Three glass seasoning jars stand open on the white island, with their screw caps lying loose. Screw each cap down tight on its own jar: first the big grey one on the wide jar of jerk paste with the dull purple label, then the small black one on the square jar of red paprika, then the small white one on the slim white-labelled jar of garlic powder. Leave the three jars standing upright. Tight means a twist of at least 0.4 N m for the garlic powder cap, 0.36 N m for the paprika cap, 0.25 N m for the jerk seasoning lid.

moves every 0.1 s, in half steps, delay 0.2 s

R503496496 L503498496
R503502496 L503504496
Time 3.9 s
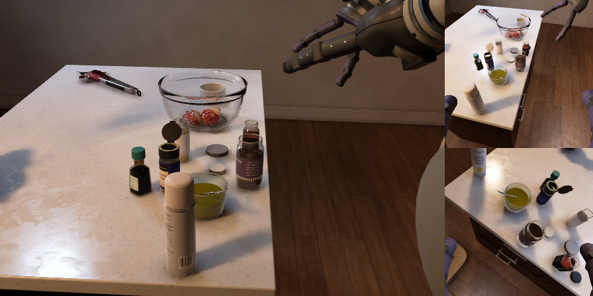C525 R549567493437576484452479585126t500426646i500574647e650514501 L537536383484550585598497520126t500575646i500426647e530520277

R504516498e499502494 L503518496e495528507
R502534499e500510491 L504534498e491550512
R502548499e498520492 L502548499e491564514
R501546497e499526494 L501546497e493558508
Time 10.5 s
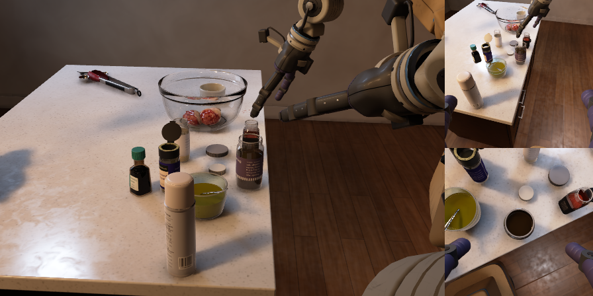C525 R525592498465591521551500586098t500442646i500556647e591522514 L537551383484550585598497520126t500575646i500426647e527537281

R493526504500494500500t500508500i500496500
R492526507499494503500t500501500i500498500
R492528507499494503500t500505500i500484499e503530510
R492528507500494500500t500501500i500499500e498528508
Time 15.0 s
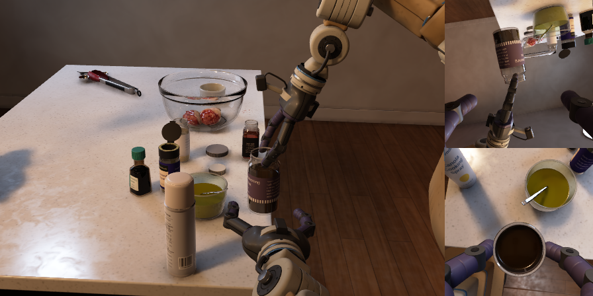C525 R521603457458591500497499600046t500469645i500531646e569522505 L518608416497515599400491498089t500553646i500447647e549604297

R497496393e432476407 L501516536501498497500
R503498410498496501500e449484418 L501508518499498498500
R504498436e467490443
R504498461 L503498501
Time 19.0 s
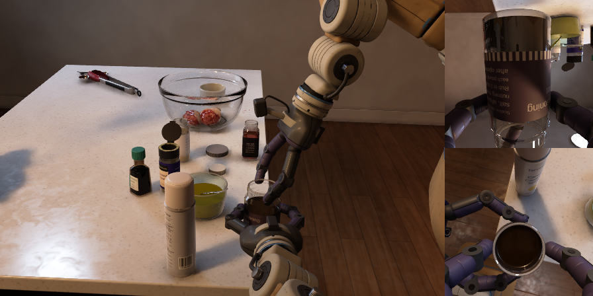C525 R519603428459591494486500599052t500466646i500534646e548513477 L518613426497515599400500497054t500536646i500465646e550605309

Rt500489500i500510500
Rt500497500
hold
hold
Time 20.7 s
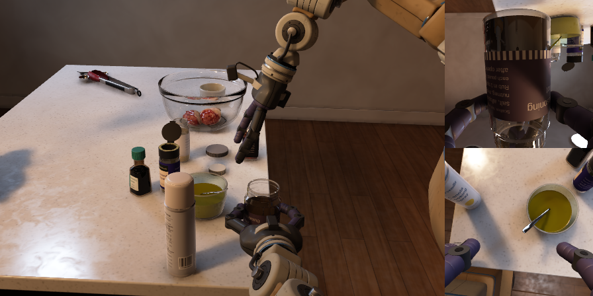C525 R508601464460591495501507600081t500451646i500548647e570524507 L518613426497515599400500497054t500536646i500465646e550605309

R467534629506518506500
R471534627505520504500e516524512
R475534627504520503500e506520506
R483536632504520498500e493514499
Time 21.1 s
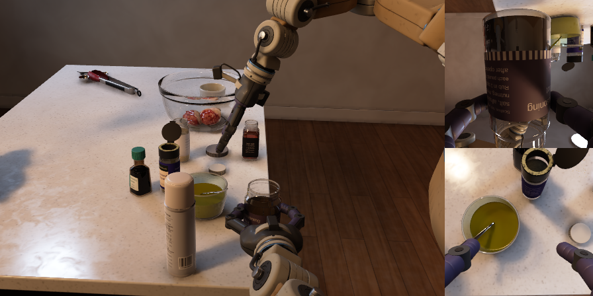C525 R501609491457590501514505599081t500451646i500548647e578534513 L518613426497515599400500497054t500536646i500465646e550605309

R492534632503518494500
R499532632503518489500
R504534630501518486500
R506548617501516486500
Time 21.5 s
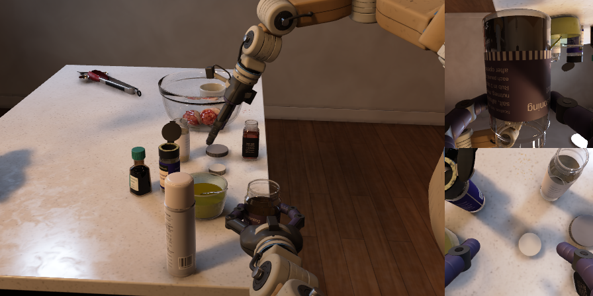C525 R497617519460591508527504596081t500451646i500548647e578537514 L518613426497514599400500497054t500536646i500465646e550605309

R507560596501514488500
R505558556
R502548520504504498500
R501526497
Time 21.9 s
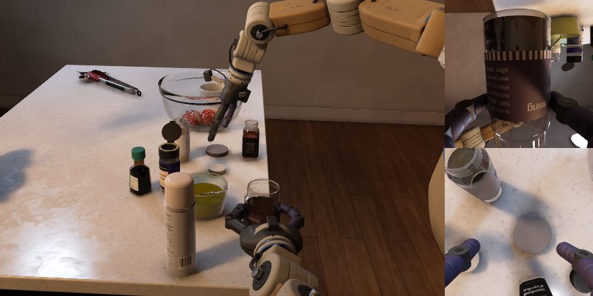C525 R499628543471595511538501593081t500451646i500548647e566543508 L518613426497514599400500497054t500536646i500465646e550605309

R501508493
R501498493500500500500
hold
hold
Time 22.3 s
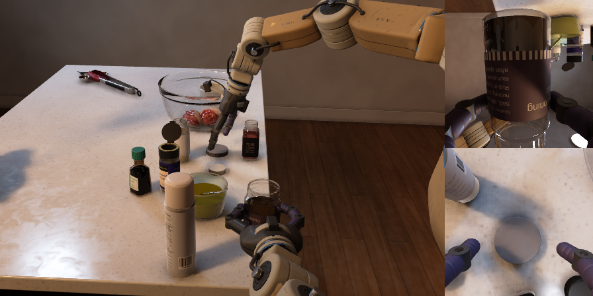C525 R499635547472595512539500592081t500451646i500548647e562548506 L518613426497514599400500497054t500536646i500465646e550605309

hold
R503500496
R503504496
R501506497
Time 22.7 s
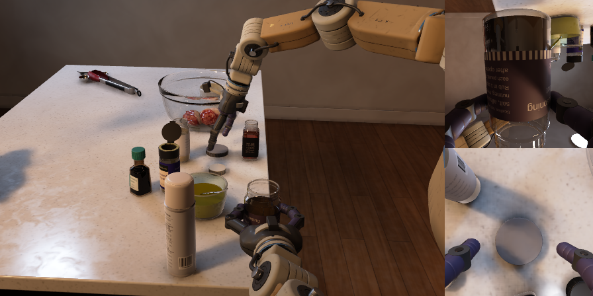C525 R499635547472595512539500592081t500451646i500548647e561548505 L518613426497514599400500497054t500536646i500465646e550605309

R501506497
R500508496
R502508495501500502500
R503508496
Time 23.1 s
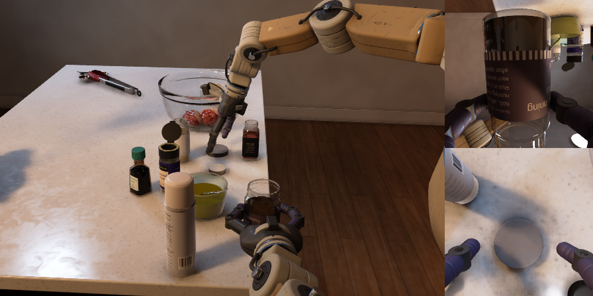C525 R498637547472595512539500592081t500451646i500548647e560550504 L518613426497514599400500497054t500536646i500465646e550605309

R504506498
R503508496
R504508495
R504508495
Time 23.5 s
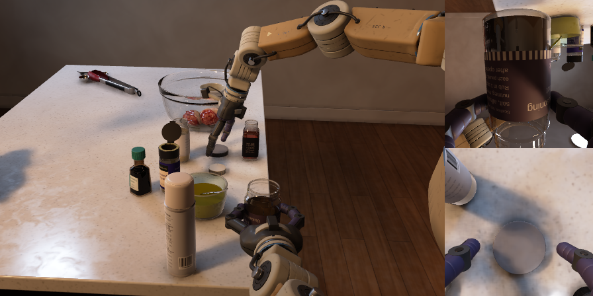C525 R497639547471595512539500592081t500451646i500548647e559552503 L518613426497514599400500497054t500536646i500465646e550605309

R504504495
R506504494
R504494495
R504494495
